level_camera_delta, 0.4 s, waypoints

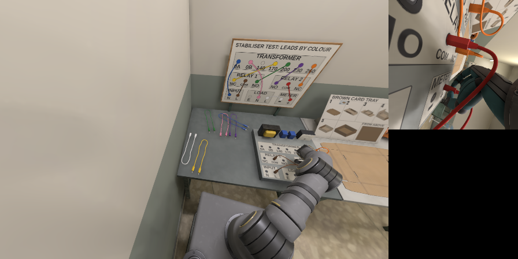R 727 705 240, 30 58 -76, 93 0 37, 5, tips 14 27 91, 15 50 93, 5 38 52. Base. Camera 765, 0 77 64, 100 0 0

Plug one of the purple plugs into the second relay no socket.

R495458513500500500508t500495500i499507500m500498507 B500501500
